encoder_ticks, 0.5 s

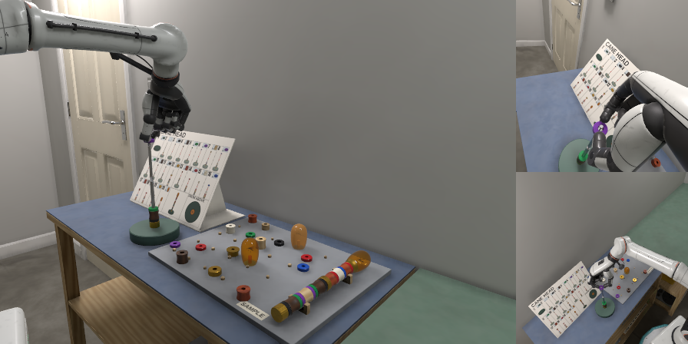R joints -15 4 87 12 84 -64, 522 285 275, -25 17 -95, 59 80 -1, 9, tips 24 43 155, 25 85 157, 9 62 94, -14 60 84, -31 58 76. Torso joints 328. Base. Camera 220 -689 429, 54 80 -24, 83 -56 0
1882,2097,3036,2187,3004,1320,9,24,43,155,25,85,157,9,62,94,-14,60,84,-31,58,76,328,0,0,2048

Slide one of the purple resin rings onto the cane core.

1883,2104,3194,2298,2842,1259,0,25,48,153,26,80,155,9,63,92,-14,60,81,-31,58,74,328,0,0,2048
